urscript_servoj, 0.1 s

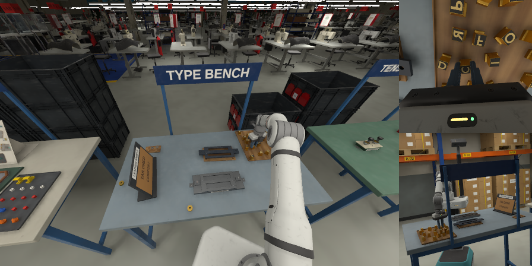R joints -7 63 60 0 57 -37, 759 81 36, 0 0 -100, 69 -72 0, 19. Torso joints 594. Base. Head 23 42. Camera 2 183 752, 68 29 -67, 39 -92 0
servoj([-0.1159, 1.1001, 1.0533, -0.0012, 0.9913, -0.6480])
rq_move(210)
set_torso([0.594])
set_base([0.000, 0.000, 0.0000])
set_head([0.3997, 0.7330])

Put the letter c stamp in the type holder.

servoj([-0.1196, 1.0329, 1.0887, -0.0014, 1.0235, -0.6616])
rq_move(255)
